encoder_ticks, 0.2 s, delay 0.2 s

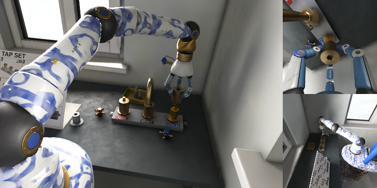R joints -9 64 -61 62 54 80 5, 626 -184 160, 0 0 -100, 66 -75 0, 40, tips 0 -27 146, 25 14 146, -24 14 146. Torso joints 560. Base. Camera -78 -299 564, 79 32 -52, 40 -91 6
1947,2782,1349,2758,2659,2953,2105,40,0,-27,146,25,14,146,-24,14,146,560,0,0,2048

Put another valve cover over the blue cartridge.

1942,2779,1349,2782,2656,2941,2092,25,0,-12,140,6,3,137,-4,3,137,560,0,0,2048
